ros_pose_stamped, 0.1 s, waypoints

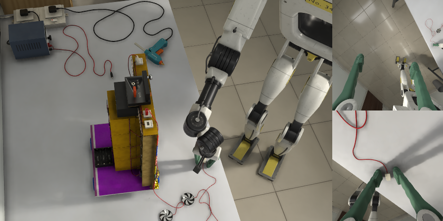R 607 -167 16, -13 -4 -99, 25 -97 0, 30. L 566 477 714, 4 0 -100, 0 -100 0, 124. Camera 1373 30 1580, -48 -25 -84, -53 85 5
right_pose: {position: {x: 0.6066, y: -0.1671, z: 0.0162}, orientation: {x: 0.990, y: 0.124, z: -0.068, w: 0.010}}
right_gripper: {position: 0.0301}
left_pose: {position: {x: 0.5657, y: 0.4771, z: 0.7136}, orientation: {x: 1.000, y: 0.001, z: 0.021, w: 0.001}}
left_gripper: {position: 0.1240}

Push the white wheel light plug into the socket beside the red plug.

right_pose: {position: {x: 0.6054, y: -0.1673, z: 0.0129}, orientation: {x: 0.990, y: 0.124, z: -0.069, w: 0.009}}
right_gripper: {position: 0.0295}
left_pose: {position: {x: 0.5676, y: 0.4768, z: 0.7128}, orientation: {x: 1.000, y: 0.000, z: 0.021, w: -0.003}}
